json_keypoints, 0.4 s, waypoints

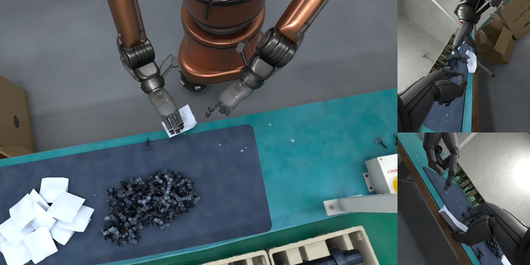R 620 -263 24, 36 9 -93, 88 29 37, 25, tips 13 20 105, 18 56 106, 4 58 105, -10 59 102. L 606 -125 34, 10 -17 -98, -49 85 -20, 0, tips 28 -65 79, 24 -92 102, 4 -34 54, -8 -31 49. Camera 868 -199 707, -29 -1 -96, 17 98 -6
{"right": {"points": [576.5, -274.6, 135.1, 600.1, -269.8, 15.4, 639.5, -256.8, 32.1], "thumb": [12.9, 19.7, 104.6], "index": [17.9, 56.4, 105.6], "middle": [3.7, 57.6, 105.3], "ring": [-10.2, 58.6, 102.1]}, "left": {"points": [594.0, -104.7, 151.4, 601.5, -117.0, 31.8, 611.4, -133.9, 35.8], "thumb": [27.7, -65.2, 79.5], "index": [24.5, -92.4, 102.2], "middle": [4.2, -34.0, 54.2], "ring": [-8.3, -31.5, 49.5]}}

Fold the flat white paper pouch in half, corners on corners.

{"right": {"points": [571.5, -276.8, 132.9, 601.6, -269.8, 16.0, 628.0, -261.1, 27.1], "thumb": [12.9, 26.9, 104.6], "index": [17.9, 46.8, 105.7], "middle": [3.7, 49.5, 105.3], "ring": [-10.2, 50.5, 102.1]}, "left": {"thumb": [27.3, -65.6, 79.2], "index": [24.1, -91.7, 102.1], "middle": [4.2, -34.0, 54.1], "ring": [-8.2, -31.5, 49.5]}}
